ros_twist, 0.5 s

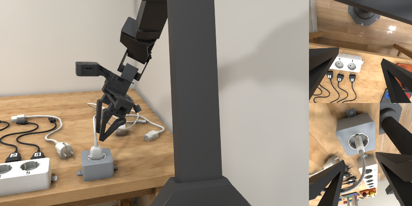R 457 -379 101, -11 47 -88, -99 -14 5, 48. L 285 -3 220, -3 0 -100, -1 100 0, 66. Camera -122 -383 369, 92 -20 -33, -20 -98 2

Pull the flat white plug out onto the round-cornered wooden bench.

right_twist: {linear: {x: -0.011, y: 0.005, z: -0.046}, angular: {x: 0.05, y: -0.08, z: -0.05}}
right_gripper: {position: 0.048}
left_twist: {linear: {x: 0.000, y: 0.000, z: 0.000}, angular: {x: 0.00, y: 0.00, z: 0.00}}
left_gripper: {position: 0.066}
